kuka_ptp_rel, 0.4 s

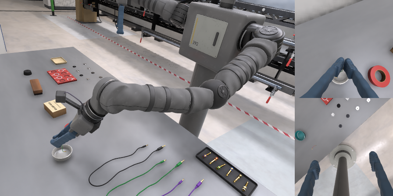R joints 116 69 -90 122 -118 133 -145, 386 -325 284, 0 0 -100, -47 -88 0, 124. L joints 64 10 -42 45 -145 70 141, 824 91 57, 51 -39 -77, -61 -79 0, 0. Camera 916 579 524, -56 -64 -52, -80 59 14

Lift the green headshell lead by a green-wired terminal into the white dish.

L: PTP_REL {A1 -0.55, A2 -0.70, A3 0.55, A4 -2.47, A5 0.84, A6 -2.04, A7 -1.42}
L: GRIP(0.0)
